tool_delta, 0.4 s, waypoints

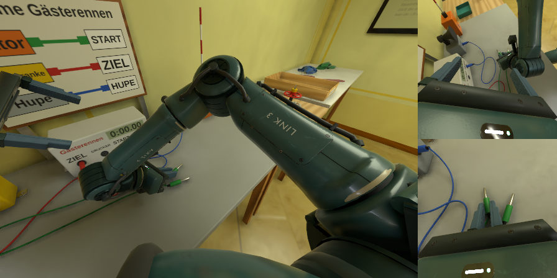R -127 380 296, 44 66 61, 81 0 -59, 13. L -295 151 255, 65 61 46, 27 38 -89, 110. Base. Camera 396, 0 62 78, 100 0 0

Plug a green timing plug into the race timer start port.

R522490474515499495487 L500500500
